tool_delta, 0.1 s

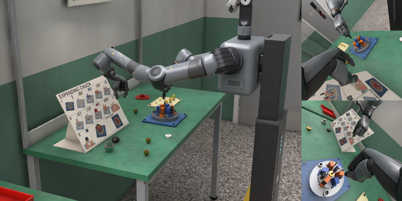R 82 649 2221, -9 100 -1, -96 -9 -27, 5, tips 17 37 124, 24 57 125, 6 59 124, -14 42 56. L -162 640 2081, 0 100 1, -73 0 -68, 16, tips 17 -24 124, 25 -69 125, 6 -44 74, -13 -40 66. Base. Camera 813, 0 31 95, 100 0 0

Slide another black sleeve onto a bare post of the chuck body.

R500499511500501500495t502512496i499493497m500496498r500500500 L500500500500500500499t500501500i500500500m500500499r500500500 B500500500
